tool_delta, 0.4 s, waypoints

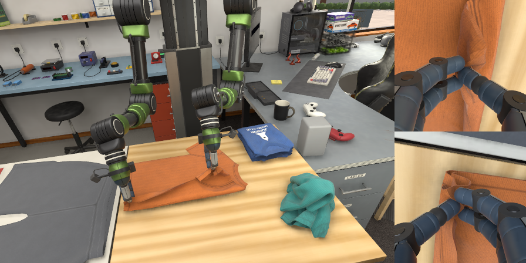R -271 582 518, 0 100 0, -40 0 92, 0, tips 0 -9 145, 12 3 146, -12 4 147. L 15 533 600, 0 100 0, 15 0 -99, 0, tips 0 6 145, 12 -4 147, -12 -3 147. Base. Camera 632, -4 55 84, 100 7 0

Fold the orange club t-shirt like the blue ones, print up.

R497511507500500500500t500526485i500480489m500478488 L499468528500500500500t500475484i500522487m500522488 B500500500
